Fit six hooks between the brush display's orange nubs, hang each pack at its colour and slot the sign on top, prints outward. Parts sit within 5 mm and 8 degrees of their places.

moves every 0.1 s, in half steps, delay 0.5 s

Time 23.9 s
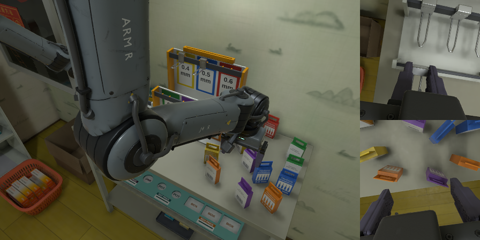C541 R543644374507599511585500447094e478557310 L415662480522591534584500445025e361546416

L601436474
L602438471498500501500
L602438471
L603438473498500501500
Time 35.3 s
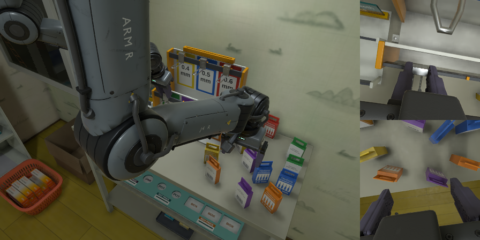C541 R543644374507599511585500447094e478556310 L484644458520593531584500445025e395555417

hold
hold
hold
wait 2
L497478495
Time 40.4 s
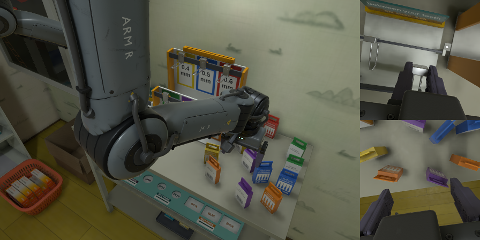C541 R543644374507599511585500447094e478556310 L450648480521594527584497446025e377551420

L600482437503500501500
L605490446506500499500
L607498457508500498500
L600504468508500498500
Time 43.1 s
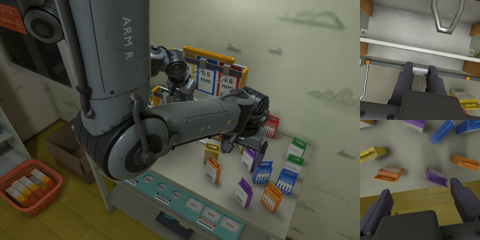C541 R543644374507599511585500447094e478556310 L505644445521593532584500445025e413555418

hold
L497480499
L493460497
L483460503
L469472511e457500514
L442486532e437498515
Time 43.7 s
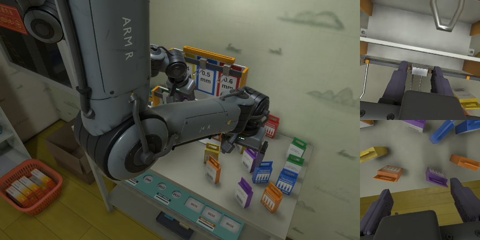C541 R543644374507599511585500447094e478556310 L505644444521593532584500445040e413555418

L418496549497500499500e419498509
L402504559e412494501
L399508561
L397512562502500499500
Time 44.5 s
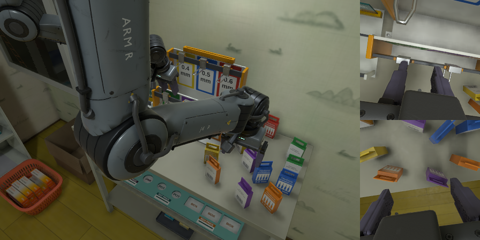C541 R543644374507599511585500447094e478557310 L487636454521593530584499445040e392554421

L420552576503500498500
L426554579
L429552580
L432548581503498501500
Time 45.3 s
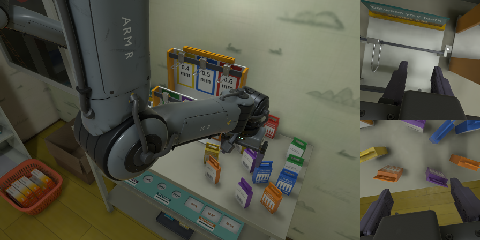C541 R543644374507599511585500447094e478556310 L445651485523592533584499445040e372548425

L496504505
hold
hold
L504518502
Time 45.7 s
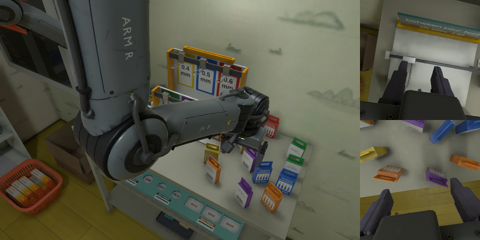C541 R543644374507599511585500447094e478556310 L432660501522591534584499446040e377547433

L506536506
L507540508
L504536507
L502522503
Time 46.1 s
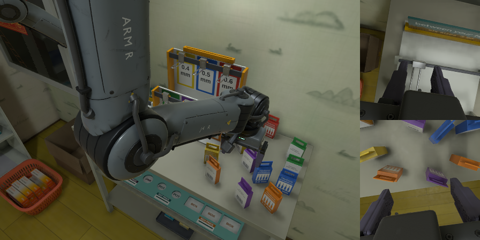C541 R543644374507599511585500447094e478556310 L429662504522591534584500446040e379547435

hold
hold
L498500501500500500481
hold
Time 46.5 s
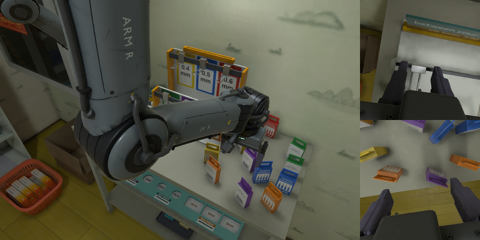C541 R543644374507599511585500447094e478556310 L430668505522591534584499446040e387548438

L500500500
hold
hold
hold
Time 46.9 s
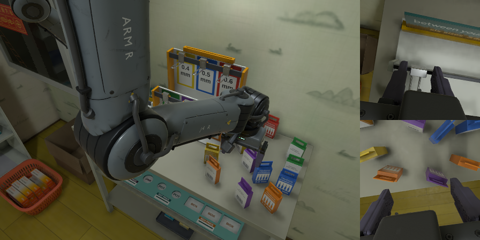C541 R543644374507599511585500447094e478556310 L431671505522591534584500446040e393548439

L499500498500500500495
hold
hold
L500478500
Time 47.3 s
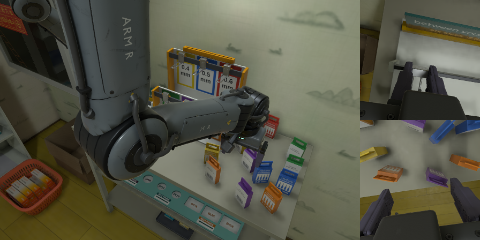C541 R543644374507599511585500447094e478556310 L431671506523591534584500446025e393548440

L500454496
L506436480498500504500
L521424457494500506500
L540426434493500504500e435490469
L554432416493500504500
L569444405491500505500
L578454404491500505500
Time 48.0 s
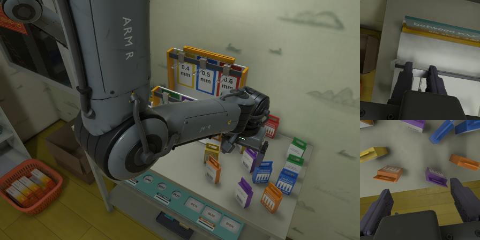C541 R543644374507599511585500447094e478556310 L431666505522591534584500446025e385548437

L583464406494500506500
L584470407496502505500
L590476409
L592480412498500501500e545516494
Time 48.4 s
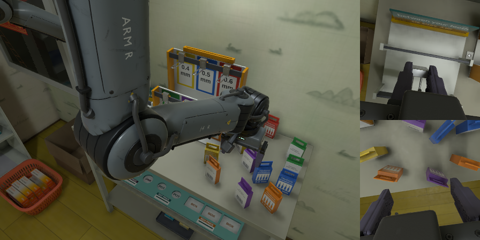C541 R543644374507599511585500447094e478556310 L438650491518594530584501446025e370546430

L597482413e557516501
L600486419e567516502
L602490422499500498500e576514503
L606492427501500497500
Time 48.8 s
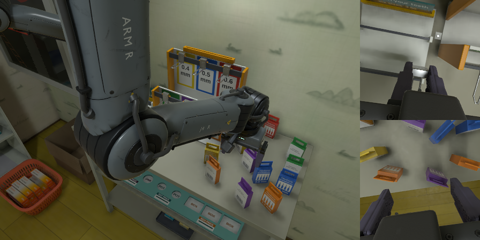C541 R543644374507599511585500447094e478556310 L456641470514596525584502445025e374550423

L610496434502500496500
L616498440504500495500
L617500451506502494500
L617500462508502493500
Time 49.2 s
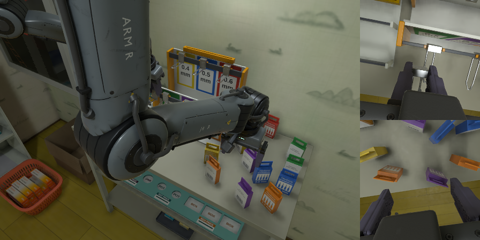C541 R543644374507599511585500447094e478556310 L478637451514596524584502445025e386553422

L597500475506500494500
L570500484504500495500
L537500492503500498500
L512500497
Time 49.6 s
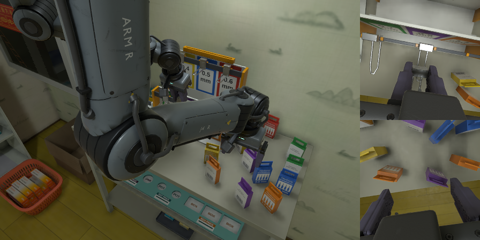C541 R543644374507599511585500447094e478556310 L502636436516595526584501446025e408555422

hold
hold
hold
hold
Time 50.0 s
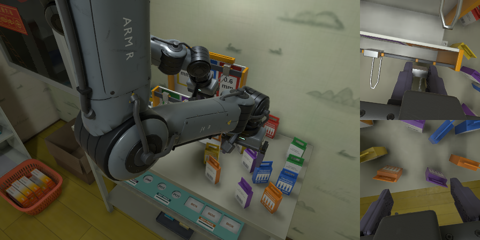C541 R543644374507599511585500447094e478556309 L524636430520593531584500445025e429551417

L503506505
L506512510
L507520508
L504528502
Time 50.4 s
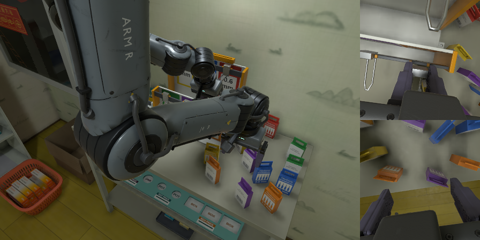C541 R543644374507599511585500447094e478556310 L525636429520593531584500445025e431550417

L502528499
L499526498
L498516497
hold
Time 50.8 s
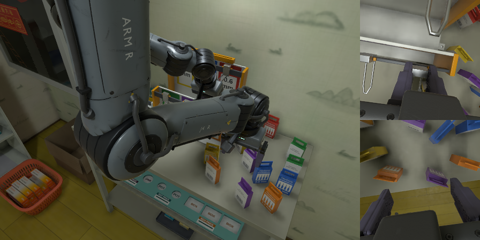C541 R543644374507599511585500447094e478556310 L526638431520593531584500445025e432550417

hold
L498502497500500500515
hold
hold
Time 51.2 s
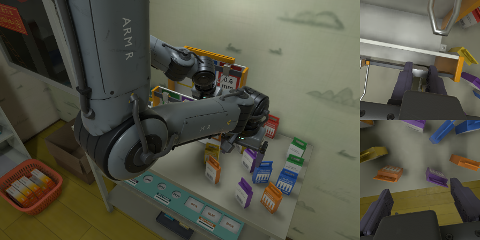C541 R543644374507599511585500447094e478556310 L527644431520593532584500445025e436549415

L498502497498500501500
hold
hold
hold
hold
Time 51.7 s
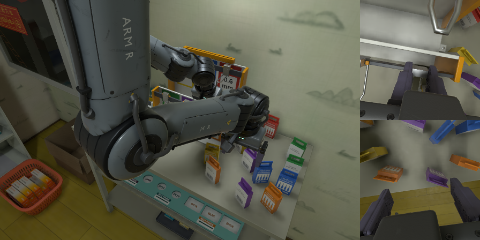C541 R543644374507599511585500447094e478556310 L526644431521592532584500446027e437549415

R488492491502508499468 L496476498
R475484482503516498500 L491450496
R458478474506530494500 L473434498499500503500e447514532
R453472468510544489500 L460424508500500504500
R448470464512548488500 L433422524501500506500
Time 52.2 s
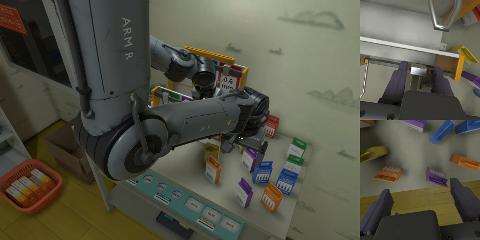C541 R543644374507599511585500447094e478557310 L526644430520593531584500445040e437549414

R452472463509546488500 L411428537501500506500
R461476470505536490500 L399434549500500504500
R472482477503522493500 L396442556499502503500
R486492488502510496500 L394448557498512504500
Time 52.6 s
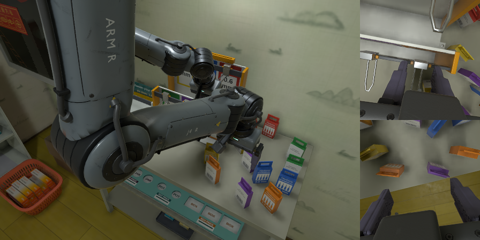C541 R538641370511599513577500436088e470555305 L524635430520593531584500446040e429551418

L396452556498520504500
R500500500 L399458556497522502500
L401462557497524499500
L401466557498520497500
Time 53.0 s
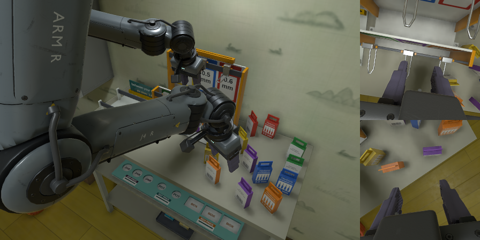C541 R528634362524596514551500414062e456550295 L506618438517593532584504446040e408553428

L401468557498514497500
L416476546499508498500
L438484533501502497500
L464492522
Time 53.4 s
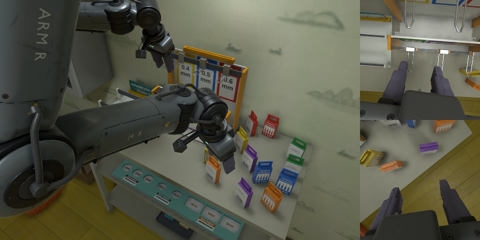C541 R526633361526595514547500412062e454548293 L483607450519594527576503435040e383553421

hold
L499498503
hold
hold
